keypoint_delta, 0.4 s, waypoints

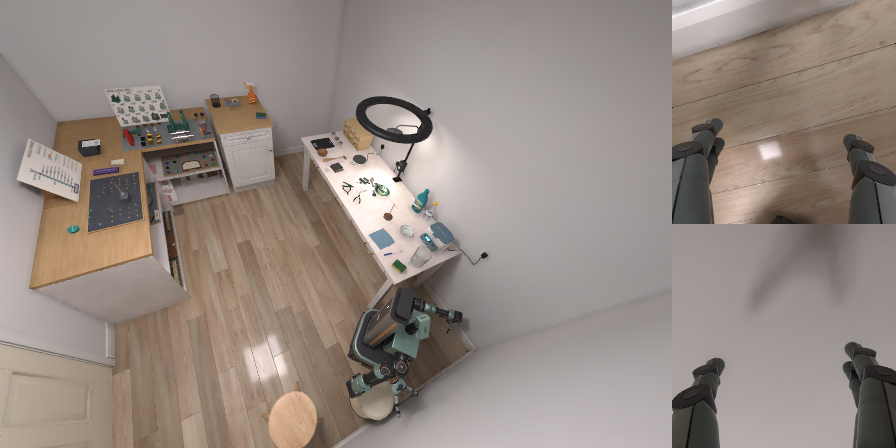R 639 1632 11, 55 39 -74, 81 -5 58, 126, tips 0 -75 146, 12 74 147, -12 74 147. L 1322 2211 614, 0 100 0, 15 0 -99, 126, tips 0 75 146, 12 -74 147, -12 -74 146. Base. Camera 2374, 11 80 60, 99 -14 0

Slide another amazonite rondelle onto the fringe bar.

R500500499 L517511473414500519585500483t500500500i500500500m500500500 B500500500
